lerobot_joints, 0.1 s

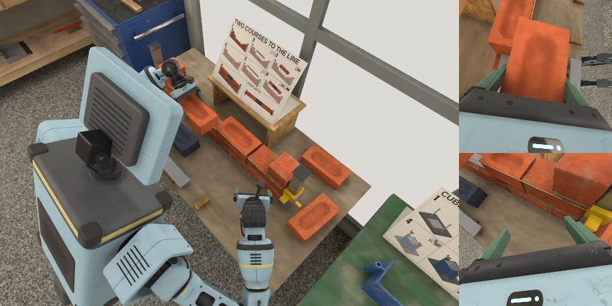R joints 51 58 -19 132 -114 68 6, 479 -231 206, 52 48 -71, 68 -73 0, 110. L joints 81 41 -32 86 -84 95 -56, 561 227 223, -1 -67 -74, -100 1 1, 102. Torso joints 388. Base. Camera 130 -490 1191, 35 39 -85, 74 -67 0
{"right_j1.pos": 50.5, "right_j2.pos": 58.5, "right_j3.pos": -19.2, "right_j4.pos": 131.8, "right_j5.pos": -113.5, "right_j6.pos": 68.4, "right_j7.pos": 6.0, "right_grip.pos": 100, "left_j1.pos": 81.2, "left_j2.pos": 40.8, "left_j3.pos": -32.5, "left_j4.pos": 86.3, "left_j5.pos": -84.5, "left_j6.pos": 95.0, "left_j7.pos": -55.9, "left_grip.pos": 93, "t1.pos": 388.3, "forward.pos": 0.0, "left.pos": 0.0, "turn_left.pos": 0.0}

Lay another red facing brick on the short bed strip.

{"right_j1.pos": 50.1, "right_j2.pos": 58.7, "right_j3.pos": -19.0, "right_j4.pos": 132.0, "right_j5.pos": -113.4, "right_j6.pos": 68.1, "right_j7.pos": 6.0, "right_grip.pos": 100, "left_j1.pos": 87.2, "left_j2.pos": 36.7, "left_j3.pos": -34.4, "left_j4.pos": 73.3, "left_j5.pos": -86.1, "left_j6.pos": 96.8, "left_j7.pos": -62.6, "left_grip.pos": 81, "t1.pos": 388.8, "forward.pos": 0.1, "left.pos": 0.0, "turn_left.pos": 0.0}
